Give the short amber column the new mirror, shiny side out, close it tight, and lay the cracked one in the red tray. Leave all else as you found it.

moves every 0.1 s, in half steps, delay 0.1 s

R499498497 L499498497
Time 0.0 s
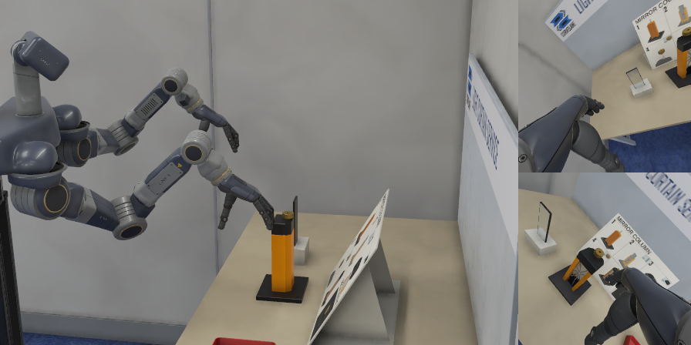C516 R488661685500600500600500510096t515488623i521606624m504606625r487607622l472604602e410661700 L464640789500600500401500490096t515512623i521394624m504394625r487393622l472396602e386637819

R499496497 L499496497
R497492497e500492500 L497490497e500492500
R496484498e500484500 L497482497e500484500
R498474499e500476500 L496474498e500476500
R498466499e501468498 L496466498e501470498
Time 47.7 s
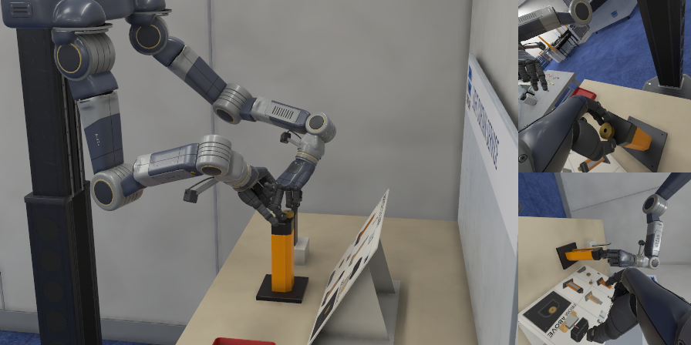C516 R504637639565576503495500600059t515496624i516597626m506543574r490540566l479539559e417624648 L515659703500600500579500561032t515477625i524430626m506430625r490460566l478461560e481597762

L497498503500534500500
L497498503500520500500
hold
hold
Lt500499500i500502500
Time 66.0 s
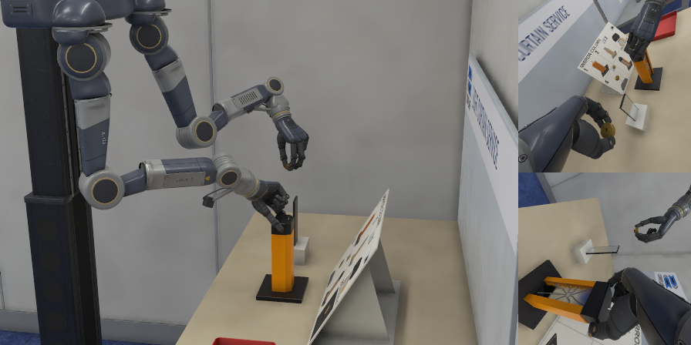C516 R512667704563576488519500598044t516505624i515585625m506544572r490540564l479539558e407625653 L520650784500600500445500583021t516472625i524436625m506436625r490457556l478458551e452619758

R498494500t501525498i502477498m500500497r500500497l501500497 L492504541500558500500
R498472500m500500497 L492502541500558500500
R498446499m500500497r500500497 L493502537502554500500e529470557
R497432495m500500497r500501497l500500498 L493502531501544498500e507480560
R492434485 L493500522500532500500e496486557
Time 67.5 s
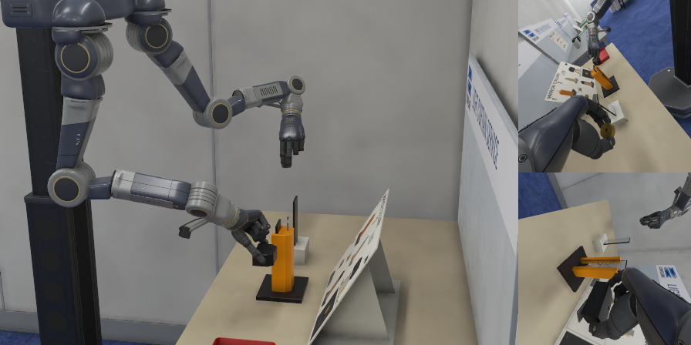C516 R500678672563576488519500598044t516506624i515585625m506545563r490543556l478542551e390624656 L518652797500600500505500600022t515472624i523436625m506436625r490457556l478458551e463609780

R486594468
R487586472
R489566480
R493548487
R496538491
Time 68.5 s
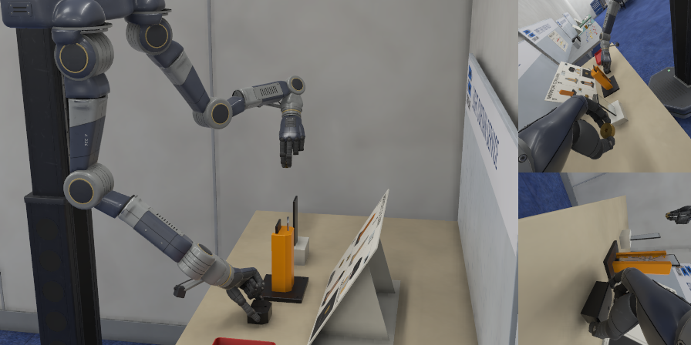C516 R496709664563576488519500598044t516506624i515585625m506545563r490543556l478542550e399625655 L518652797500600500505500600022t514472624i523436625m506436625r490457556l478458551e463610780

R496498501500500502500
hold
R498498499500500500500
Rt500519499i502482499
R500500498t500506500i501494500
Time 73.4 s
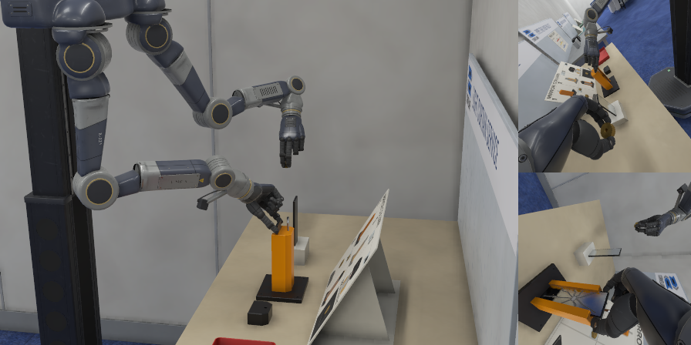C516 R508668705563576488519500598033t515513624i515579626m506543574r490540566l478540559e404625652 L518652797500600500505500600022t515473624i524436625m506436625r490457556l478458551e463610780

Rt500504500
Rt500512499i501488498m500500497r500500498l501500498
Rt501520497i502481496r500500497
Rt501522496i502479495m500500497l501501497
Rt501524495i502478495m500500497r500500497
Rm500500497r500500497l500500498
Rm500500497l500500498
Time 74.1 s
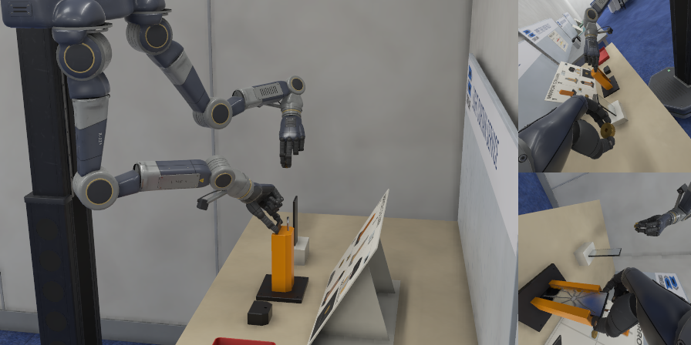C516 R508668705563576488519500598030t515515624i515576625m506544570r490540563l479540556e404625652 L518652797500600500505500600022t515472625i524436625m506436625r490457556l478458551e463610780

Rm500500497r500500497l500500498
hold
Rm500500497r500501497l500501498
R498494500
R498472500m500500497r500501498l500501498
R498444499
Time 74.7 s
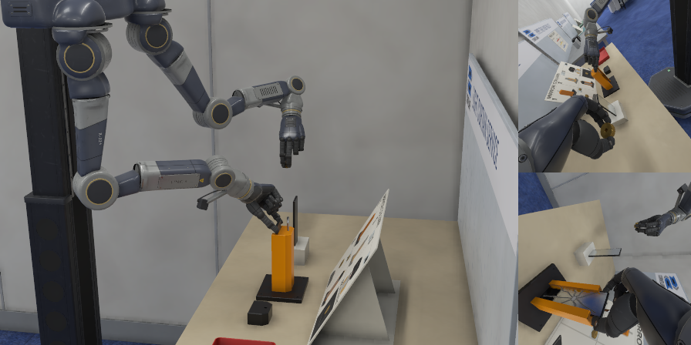C516 R508668705563576488519500598029t515515624i515576625m506544565r490541558l478541553e404625652 L518652797500600500505500600022t515472625i524436625m506436625r490457556l478458551e463610780

R498424499
R498414499m500502499r499501499l500500499
R498412499
R498414499
R498414499
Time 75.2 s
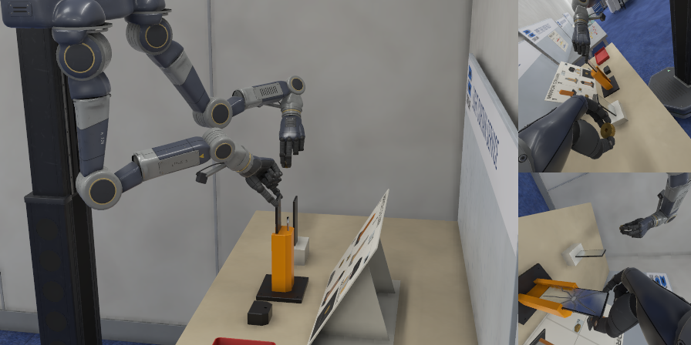C516 R508649705563576488519500598030t515515624i515576625m506545563r490542556l478542551e406625652 L518652797500600500505500600022t515472625i524436625m506436625r490457556l478458551e463610780

R498412499
R498412499
R496418493
R488442462 Lt503479493m500510496
R481470426500502502500
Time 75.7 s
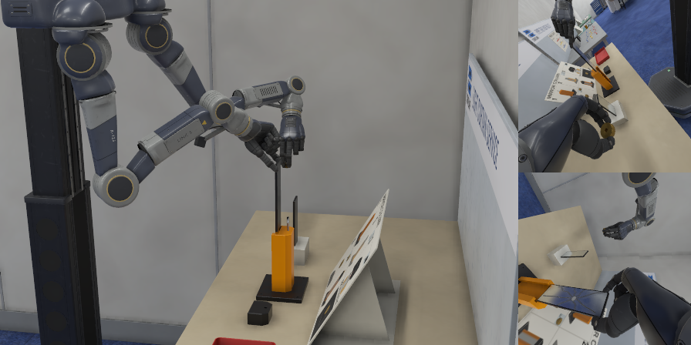C516 R508625704564576488519500598030t515515624i515576625m506546563r490542556l478542551e416624653 L518652797500600500505500600022t515472625i524436625m506436625r490457556l478458551e463610780

R477494409502510501500
R476510405505520503500
R477520407505532505500
R479526410508542506500
R480528414508546506500
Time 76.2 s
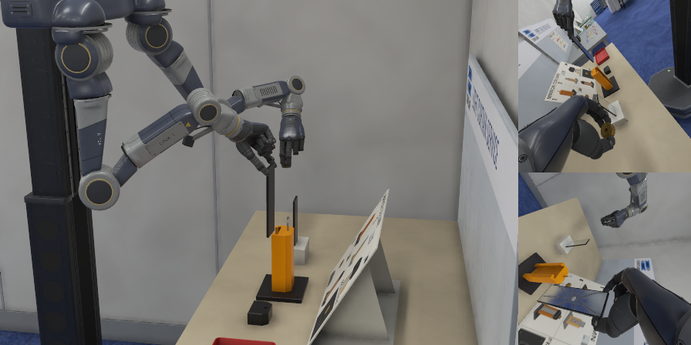C516 R503624681559578481533497594030t515515624i515576625m506546563r490542556l478542551e404625652 L518652797500600500505500600022t515472624i524436625m506436625r490457556l478458551e463610780

R480528412508548506500
R480530412510548506500
R479530410510546506500
R479528410508546506500
R480528412508546506500
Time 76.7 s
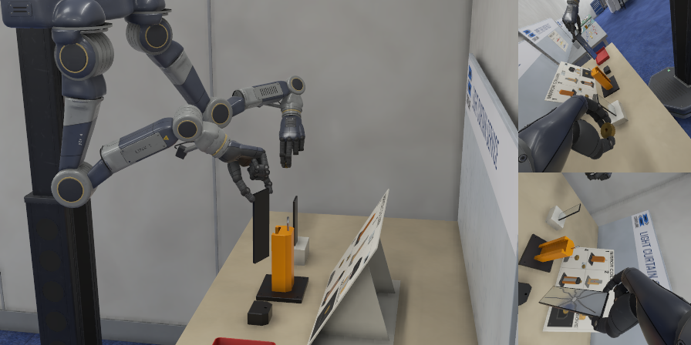C516 R497633657542584466570493571030t515515624i515576625m506546563r490542556l478542551e391624656 L518652797500600500505500600022t515472624i524436625m506436625r490457556l478458551e463610780

R480528412510546506500
R479530410510546506500
R481528410508546506500
R481528410508546506500
R481528410510546506500
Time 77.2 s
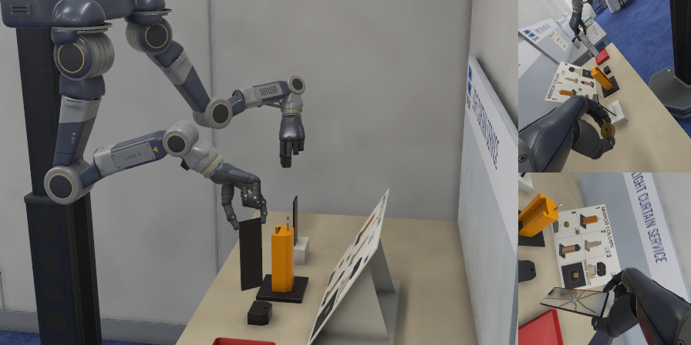C516 R492641633521589460594493534030t515515624i515576625m506546563r490542556l478542551e388623659 L518652797500600500505500600022t515472624i524436625m506436625r490457556l478458551e463610780

R479530410510546506500
R481532418510546506500
R484534428508544506500
R487538441505534505500
R489542457503520503500
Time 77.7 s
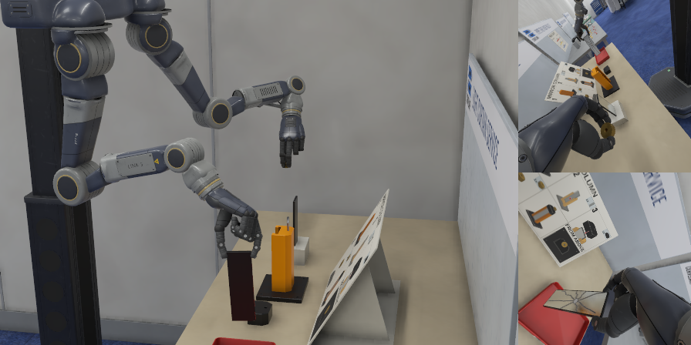C516 R486650610498593464600498490030t515515624i515576625m506546563r490542556l478542551e394624658 L518652797500600500505500600022t515472624i524436625m506436625r490457556l478458551e463610780

R491544471
R494542483500502500500
R497526495
R498508499
R498500500
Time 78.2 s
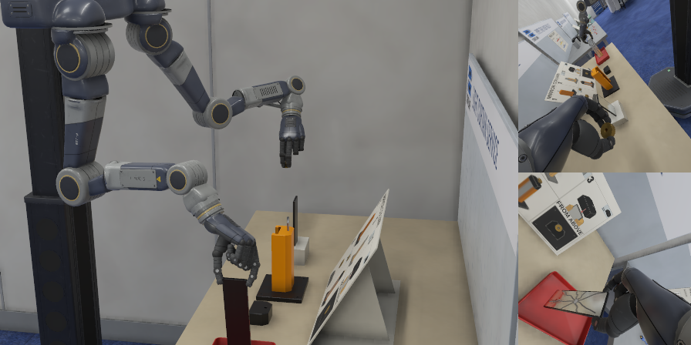C516 R485661603493594466598500481030t515515624i515576625m506546563r490542556l478542551e395625659 L518652797500600500505500600022t515472624i524436625m506436625r490457556l478458551e463610780

hold
hold
hold
R500516506t501520497i503480496r500501499
R501532512t501519497i503481496
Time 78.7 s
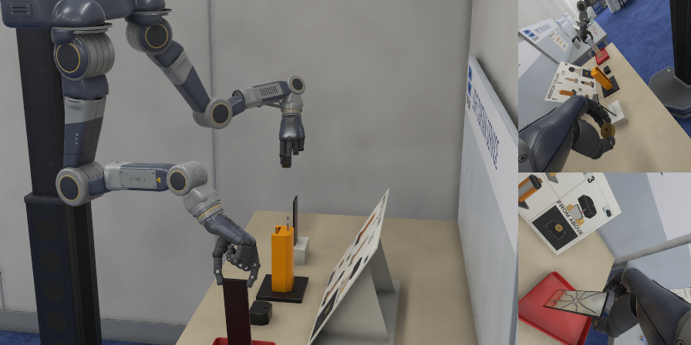C516 R485662603493594466598500481030t515515624i515576625m506546563r490542556l478542551e394625659 L518652797500600500505500600022t515472624i524436625m506436625r490457556l478458551e463610780

R499538513t501518497i502482497 Lt501479493i498511497m500510495
R500538506t501517497i501483497
R495532481
R488524453501502498500t501516498i501483497
R484526438
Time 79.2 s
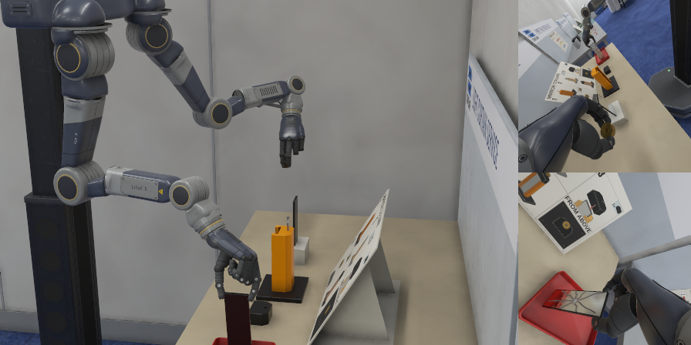C516 R485671604493594466598500481031t515515624i515576625m506546563r490543556l478542551e394624659 L518652797500600500505500600022t515472624i523436625m507436625r490457556l478458551e463610780

R484532436500500500500i501484497
R486538437
R487542441t501516498
R487546448
R488550453
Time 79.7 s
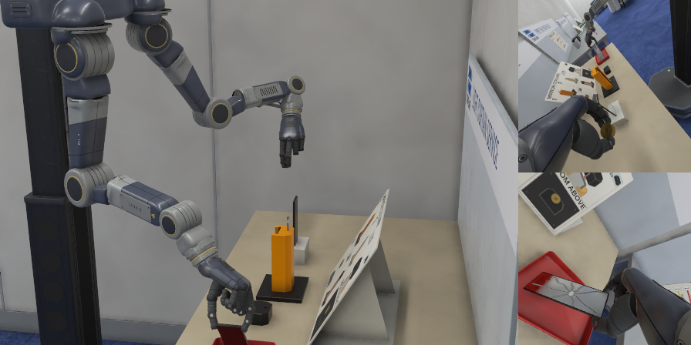C516 R482680587493594467598500481031t515515624i515576625m506546563r490543556l478542551e400625657 L518652797500600500505500600022t515472624i523436625m507436625r490457556l478458551e463610780

R489556457
R491558463
R491554471
R493546479
R495538487
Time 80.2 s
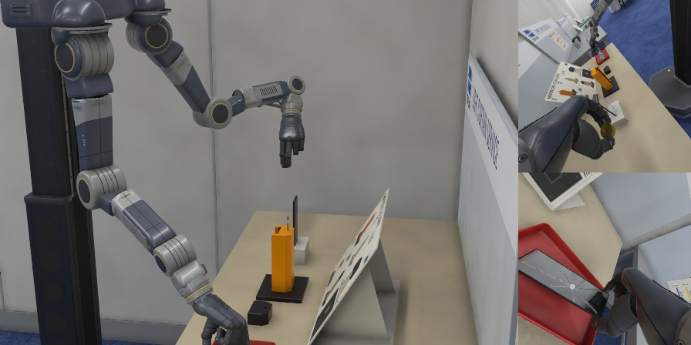C516 R480696577493594467598500480031t515515624i514576625m506546563r490543556l478542551e408625651 L518652797500600500505500600022t515472624i523436625m507436625r490457556l478458551e463610780

R496534491
R498532492
R499532494
R497530495
R497528497
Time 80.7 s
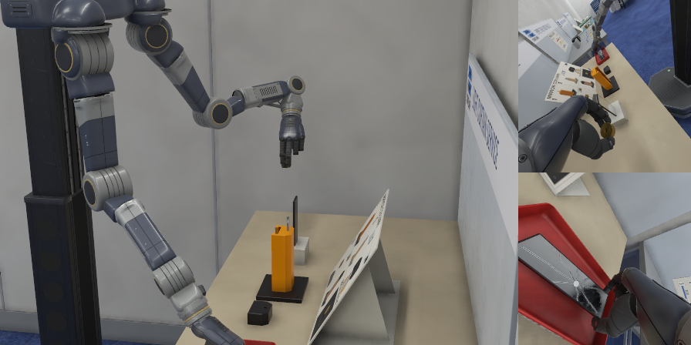C516 R479707574493594467598500481031t515514624i514576625m506546563r490543556l478542551e413624646 L518652797500600500505500600022t515472624i523436625m507436625r490457556l478458551e463610780

R498518499
hold
hold
hold
hold
hold
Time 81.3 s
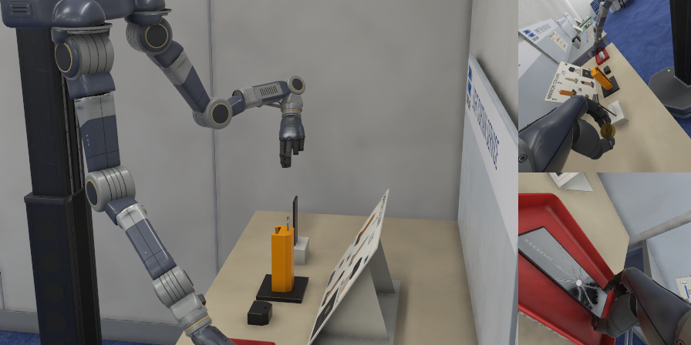C516 R479710573494594466598500481031t515514624i514576625m506546563r490543556l478542551e413624645 L518652797500600500505500600022t515472624i523436625m507436625r490457556l478458551e463610780

R498500500
hold
R498500500
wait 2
R500500500t500512499i502489499
R500500500502500500500t500504500i501496500
Rt500499500i500501500
R498494500t500498500i499502500
R499468502t500497500i499503500
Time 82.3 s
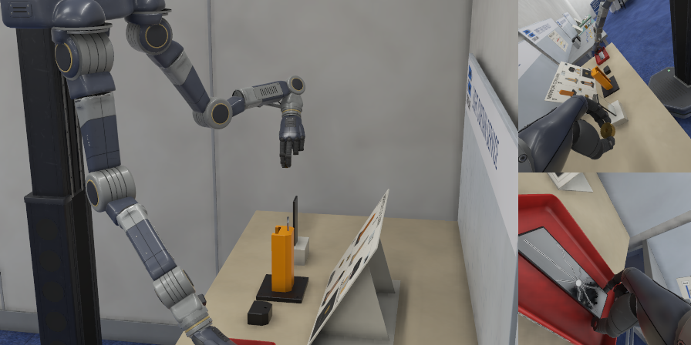C516 R479710573494594467598500481033t515513625i515578626m506546563r490543556l478542551e414624645 L518652797500600500505500600022t515472624i523436625m507436625r490457556l478458551e463610780

R500440506t500496500i500504500 Lt503479493m499510496
R501424520504496501500t500489500i500512500m500499505r500499504l501499504
R505418538506488500500t500488500i500514500m500499506r500499503l500499503
R512420563511480501500t500491500i500511500m500500506r500498507l501498506
R518428588517472502500m500500506r500499504l500499503
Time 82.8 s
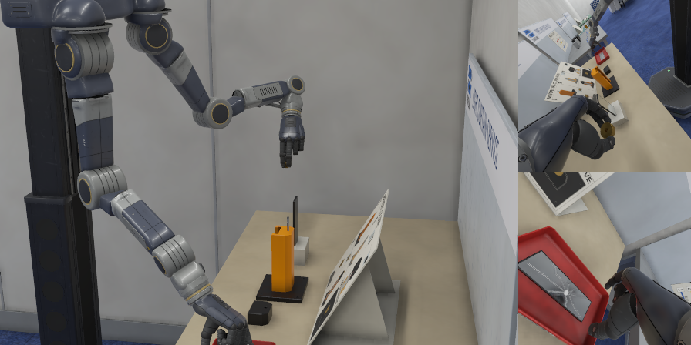C516 R481690582496596471599501489053t515500625i514593626m506545568r490541560l478540554e406625653 L518652797500600500505500600022t516472624i523436625m506436625r490457556l478458551e463610780

R523432599519468503500i501501500m500499505l500500503
R524434603519466503500m500499504r500500502l500500502
R524436603521466501500r500500502
R523438606521466501500m500500501r500500502
R525440607521466501500m500500501r500500502l501500501
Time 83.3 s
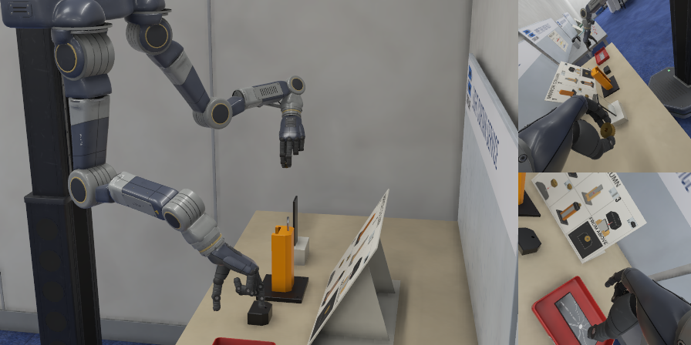C516 R487674608500599485599502516054t515499625i515594626m506544573r490541564l478539558e402625655 L518652797500600500505500600022t516472624i523436625m506436625r490457556l478458551e463610780

R525444607519468501500l501500501
R524450612515468500500 Lt501479493i498512496
R524454613508468500500
R523458616501468496500
R522462618496470493500
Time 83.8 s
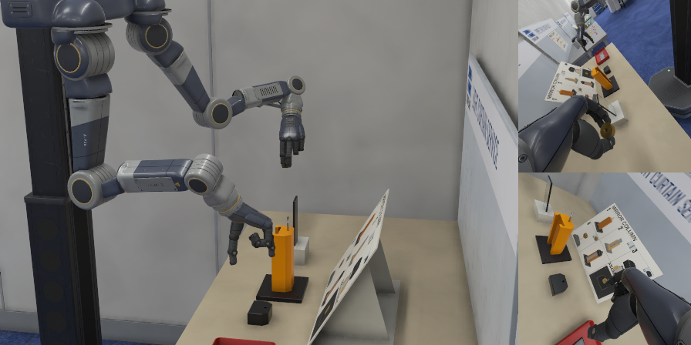C516 R494660639502600497589500545054t515499625i515594626m506544574r490541566l479539559e402625654 L518652797500600500505500600022t515472624i523436625m506436625r490457556l478458551e463610780

R520468621492472492500
R520470621492470492500
R520472621492470492500
R520474621491472490500
R520480621491472490500
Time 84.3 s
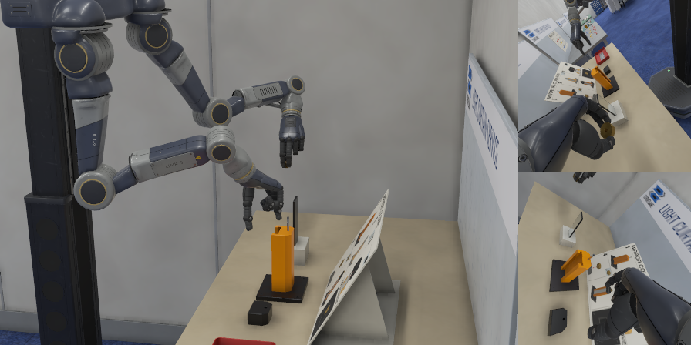C516 R501651672511599490573499568054t515499625i515594626m506544574r490541566l479539559e405625653 L518652797500600500505500600022t515472624i523436625m506436625r490457556l478458551e463610780

R518484621492470492500
R518488621492470492500e563490495
R518494621493472489500e566488500
R515504618492474484500
R513510616492478477500
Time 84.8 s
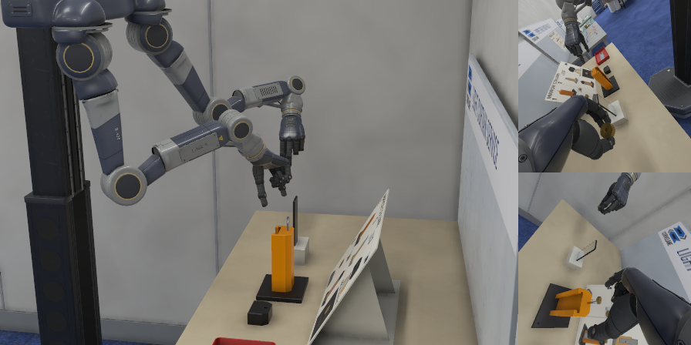C516 R507649706523596486552500585054t515499625i515594626m506544574r490541566l479539559e420623652 L518652797500600500505500600022t515472624i523436625m506436625r490457556l478458551e463609780

R510518613492480475500
R509524611492480475500
R511528609494478475500
R511532609494478475500
R510534607492480475500
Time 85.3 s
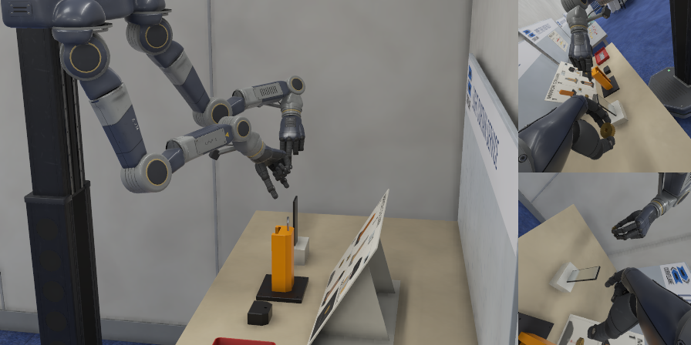C516 R512656740549586485532499595054t515499625i515594626m506544574r490541566l479539559e434618661 L518652797500600500505500600022t515472624i523436625m506436625r490457556l478458551e463610780

R509534603492482475500
R508528582495484479500
R504520557499488486500 Lt500479493
R501508527500494492500
R499502504
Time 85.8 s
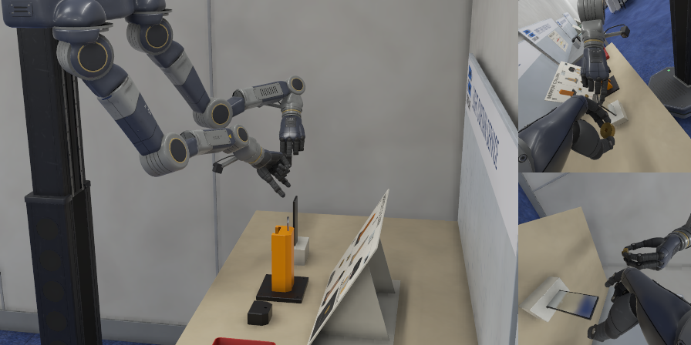C516 R515662760563577487520500598054t515499625i515594626m506544574r490541566l479539559e441612673 L518652797500600500505500600022t514472624i523436625m506436625r490457556l478458551e463610780

hold
hold
hold
hold
R498498499 Lt503479494m500510497
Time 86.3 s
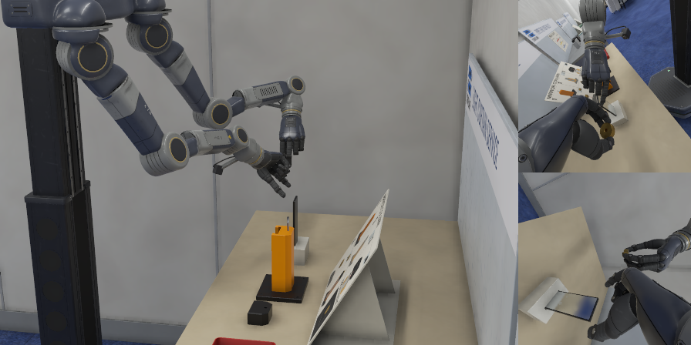C516 R515662760563576487520500598054t515499625i515594626m506544574r490541566l479539559e441612673 L518652797500600500505500600022t513472624i523436625m506436625r490457556l478458551e463610780

hold
hold
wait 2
R497498497
hold
R497498497
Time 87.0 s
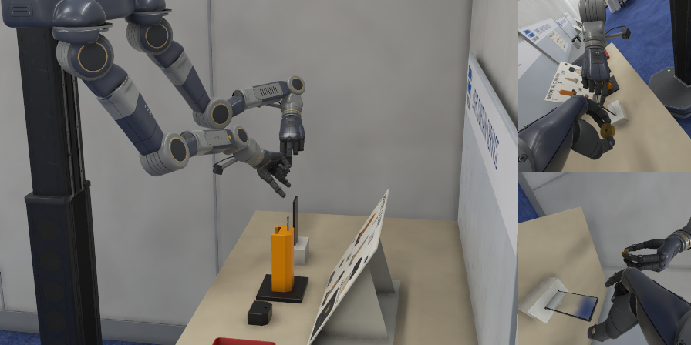C516 R515662760563576487520500598054t515499625i515594626m506544574r490541566l479539559e441612673 L518652797500600500505500600022t514472624i523436625m506436625r490457556l478458551e463610780

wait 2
R505508497t500503500i500497500
R515520494t500504500
R519526493i500497500
R519526493t500503500i500497500
R519522495t500503500i500497500
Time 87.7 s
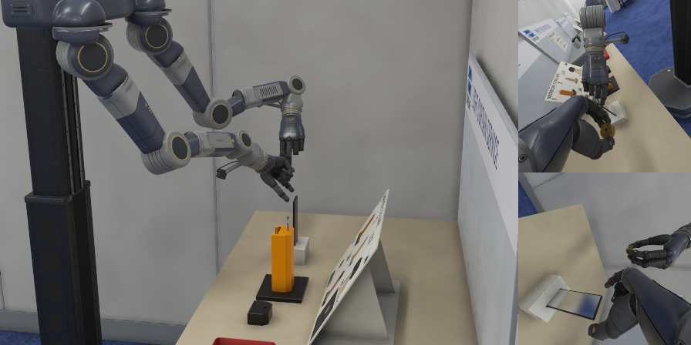C516 R519667759563576487520500598049t515503625i515591626m506544574r490541566l479539559e442610675 L518652797500600500505500600022t514472624i523436625m506436625r490457556l478458551e463610780

R516520496t500503500i500497500
R507512496t500503500i500497500
Rt500503500i500497500
Rt500503500i500497500
Rt500503500i500497500
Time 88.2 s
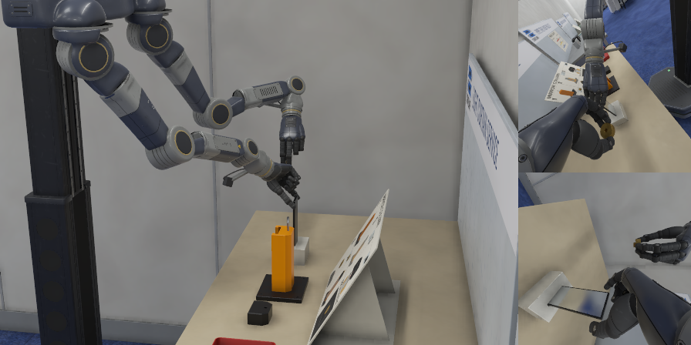C516 R522670758563576487520500598042t515507625i515586626m506544574r490541566l479539559e444609677 L518652797500600500505500600022t514472624i523436625m506436625r490457556l478458551e463610780

Rt500503500i500497500
Rt500503500i500496500
Rt500503500i500496500 Lt504479493
Rt500503500i500496500
Rt500503500i500495500
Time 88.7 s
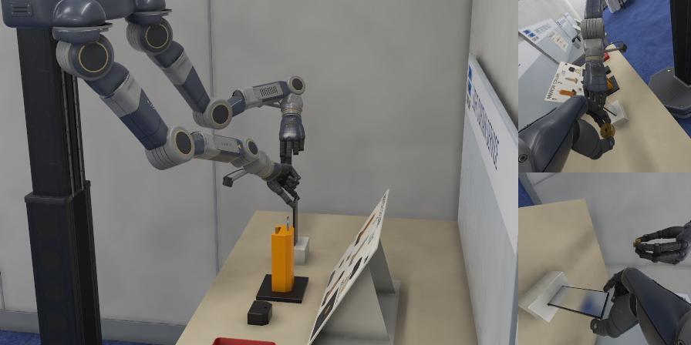C516 R522670758563576487520500598036t515511625i515581626m506544574r490541566l479539559e444609677 L518652797500600500505500600022t515473624i523436625m506436625r490457556l478458551e463610780

Rt500503500i500495500
Rt500503500i500494500
Ri500495499
Rt501512499i501488498m500500497r500500498l500500499
R498494499t502521497i502481496r500500497l500500497
R498472499t502523496i502480496m500500497 Lt501479494m500510496
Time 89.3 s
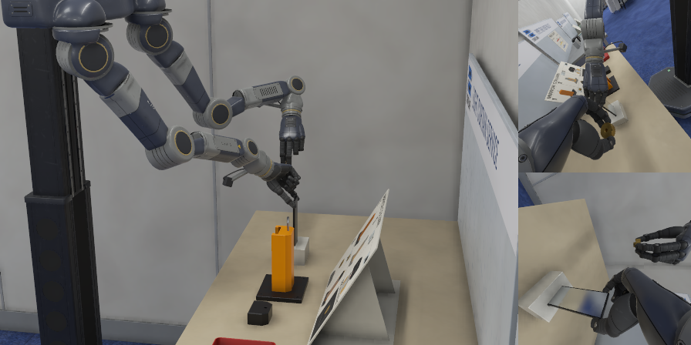C516 R522670758563576487520500598031t515513625i515576625m506544573r490541565l479539559e444609677 L518652797500600500505500600022t516473624i523436625m506436625r490457556l478458551e463610780

R498448499t501524496i502478495m500500497r500500497
R498434499i502477495m500500497r500500497l501501498
R497430495m500500497l501501498
R492426484502500501500m500500497r500500497l501501498
R486426470504500501500m500500497l500500498
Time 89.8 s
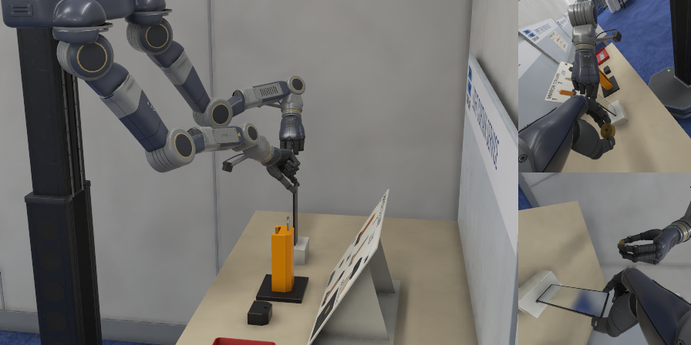C516 R522655757563576488520500598030t515514625i514575625m506544568r490541560l479540555e444610671 L518652797500600500505500600022t515473624i523436625m506436625r490457556l478458551e463610780

R480424453506500499500
R476422438506500499500t501523495m500500497r500501497l500500498
R475422432508500498500
R475422432508500498500
R474428428508500498500m500501498r500501499l500501499
